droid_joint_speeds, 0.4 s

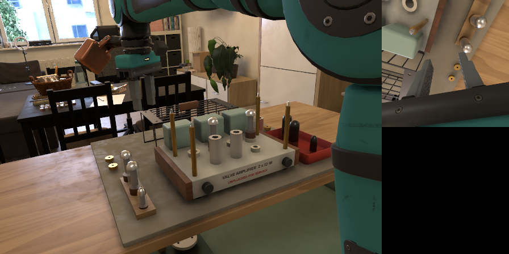R joints 19 6 86 0 88 -31, 686 -218 228, 0 0 -100, -21 98 0, 42. Camera 146 177 399, 65 -67 -35, -73 -68 -6

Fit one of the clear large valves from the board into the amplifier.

[-0.15, 0.04, 0.23, 0.00, -0.26, -0.02, 0.62]
